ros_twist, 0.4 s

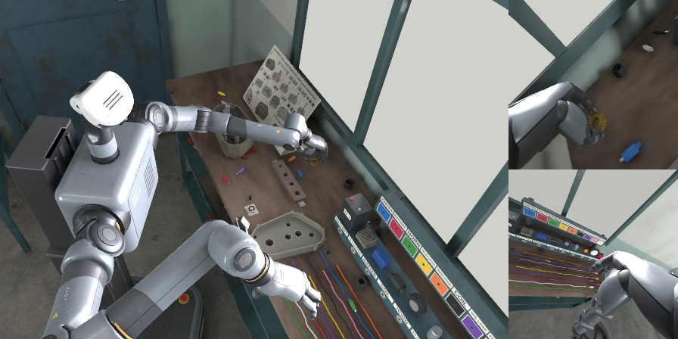R 518 -299 450, 0 0 -100, 100 0 0, 96, tips 17 -13 122, 29 106 123, 6 107 125, -18 107 121. L 649 488 52, 1 0 -100, -96 -29 -1, 28, tips 16 -22 123, 25 -68 125, 6 -66 124, -13 -40 59. Base. Camera 451 -707 1303, -2 66 -75, 99 9 5

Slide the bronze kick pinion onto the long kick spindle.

right_twist: {linear: {x: 0.000, y: 0.000, z: 0.000}, angular: {x: 0.00, y: 0.00, z: 0.00}}
right_gripper: {position: 0.096}
right_thumb: {thumb_x: 0.000, thumb_y: 0.000, thumb_z: 0.000}
right_index: {index_x: 0.000, index_y: 0.000, index_z: 0.000}
right_middle: {middle_x: 0.000, middle_y: 0.000, middle_z: 0.000}
right_ring: {ring_x: 0.000, ring_y: 0.000, ring_z: 0.000}
left_twist: {linear: {x: -0.043, y: -0.204, z: 0.098}, angular: {x: 0.01, y: 0.01, z: -0.26}}
left_gripper: {position: 0.014}
left_thumb: {thumb_x: 0.000, thumb_y: 0.000, thumb_z: 0.000}
left_index: {index_x: -0.003, index_y: 0.002, index_z: -0.002}
left_middle: {middle_x: 0.000, middle_y: 0.000, middle_z: 0.000}
left_ring: {ring_x: 0.000, ring_y: -0.003, ring_z: -0.003}
cmd_vel: {linear: {x: 0.000, y: 0.000}, angular: {z: 0.000}}
